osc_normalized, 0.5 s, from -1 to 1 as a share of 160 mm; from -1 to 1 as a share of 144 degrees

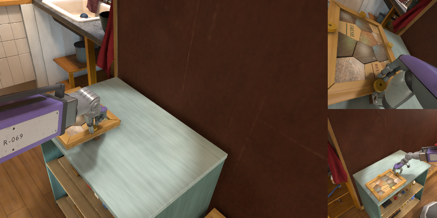R 471 409 51, 0 -2 -100, 46 89 -2, 34, tips 15 23 122, 24 72 123, 6 72 123, -9 32 78, -18 32 70. Base. Camera 274 -362 719, 46 67 -58, 86 -50 10

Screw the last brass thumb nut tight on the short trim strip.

[-0.001, 0.002, -0.004, 0.002, 0.001, 0.420, 0.27, 0.000, 0.000, 0.000, 0.000, 0.000, 0.000, 0.000, 0.000, 0.000, 0.000, 0.000, 0.000, 0.000, 0.000, 0.000, 0.000, 0.000, 0.000]
